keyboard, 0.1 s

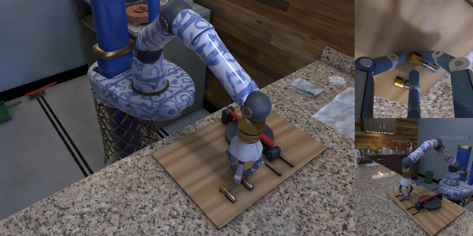R 191 700 558, 0 100 -1, 60 0 -80, 31, tips 0 -24 146, 20 12 147, -20 12 146. Base. Camera 1583, 0 66 75, 100 -1 0

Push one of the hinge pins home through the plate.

> f5 x1
